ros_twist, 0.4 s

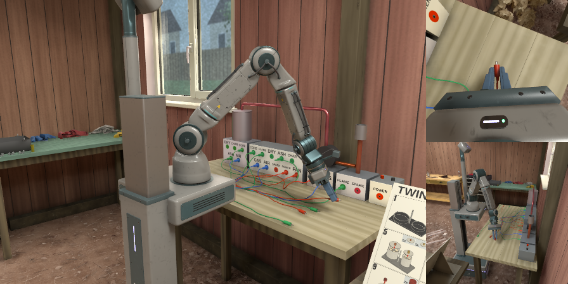R 397 -412 71, 16 -48 -86, -94 -35 2, 12. Base. Camera -765 -891 522, 71 67 -19, 68 -73 -2

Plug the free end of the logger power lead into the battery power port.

twist: {linear: {x: 0.072, y: -0.061, z: 0.022}, angular: {x: 0.02, y: 0.00, z: 0.70}}
gripper: {position: 0.008}
cmd_vel: {linear: {x: 0.000, y: 0.000}, angular: {z: 0.000}}
